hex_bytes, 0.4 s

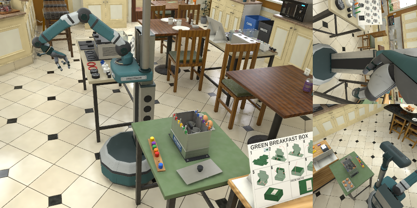R -606 780 1776, 41 84 -36, 66 0 75, 27, tips 15 18 125, 15 76 125, 6 44 74. Base. Camera 1033, 2 51 86, 100 -5 0

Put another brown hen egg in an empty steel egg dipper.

8037FC802800800800B6B80080080080080080080080080062A7F38DE
